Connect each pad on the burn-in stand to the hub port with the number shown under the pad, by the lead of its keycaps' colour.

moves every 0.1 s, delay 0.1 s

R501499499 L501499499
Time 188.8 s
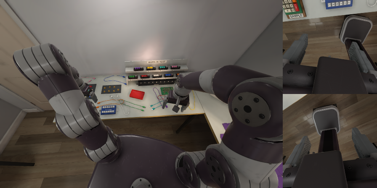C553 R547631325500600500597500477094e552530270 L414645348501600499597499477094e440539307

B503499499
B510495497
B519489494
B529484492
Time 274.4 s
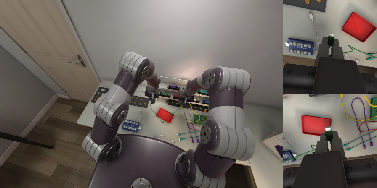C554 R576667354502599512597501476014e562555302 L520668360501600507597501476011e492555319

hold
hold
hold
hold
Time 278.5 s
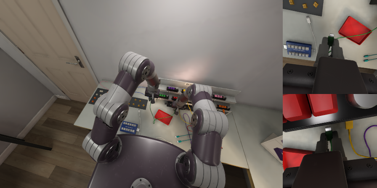C553 R579713365503599514597500477014e570596323 L521667360501600507597501476011e495555322

R500500505
R500499504
R500499503
R501499503
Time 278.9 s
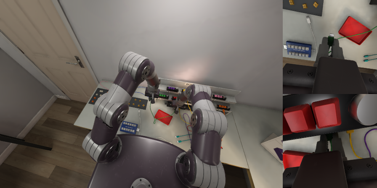C553 R580713367503599514597500477014e570597323 L521668360501600507597501476011e495555322

R501499505
R502499508
R502499511502500500500
R502499512
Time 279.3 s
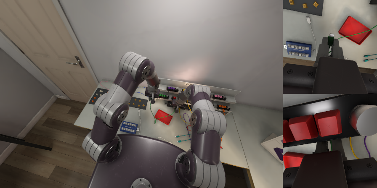C553 R580713369503599513597500477014e570598324 L521667360501600507597500476011e496555322

R503499514503500499500
R504500517504500499500
R504500518
R504500517
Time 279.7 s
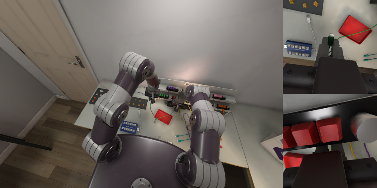C553 R581713372503599512597500477014e571600327 L521667361501600507597500476011e496555324

R502499511503500499500
R501499504502500499500
R500499501
R499499498501500500500
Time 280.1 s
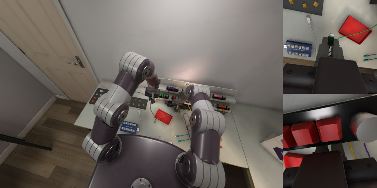C553 R580713371503599513597500477014e570599325 L521667361501600507597501476011e496555323

hold
hold
R499499499
R499499500500500500510
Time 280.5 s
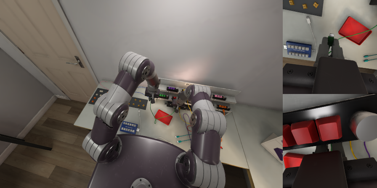C553 R580713369503599514597500477014e570598324 L521668360501600507597501476011e495555322

hold
hold
hold
R500498499
R499491496
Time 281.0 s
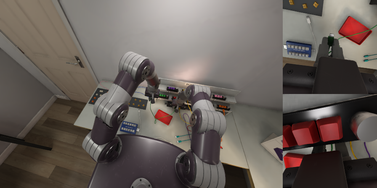C553 R580713369503599513597500477024e570598324 L521668360501600507597501476011e495555322

R498483492
R497470489
R497458487 L501499499
R496449486 L510499501
